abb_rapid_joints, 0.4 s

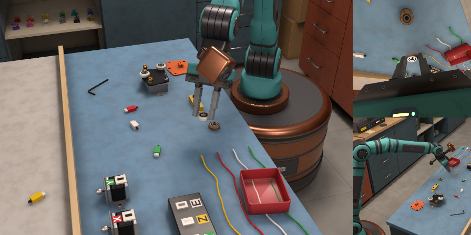R joints -17 12 95 -1 46 3, 843 243 85, 43 11 -90, -25 97 0, 31. Camera 1587 763 698, -64 -52 -57, -62 78 -2
MoveAbsJ [-17.3,12.4,94.6,-1.3,46.1,3.4], vmax, fine, tool0;
g_MoveTo 30.9;

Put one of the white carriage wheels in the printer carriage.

MoveAbsJ [-11.4,4.9,103.5,-1.3,45.3,3.4], vmax, fine, tool0;
g_MoveTo 21.1;
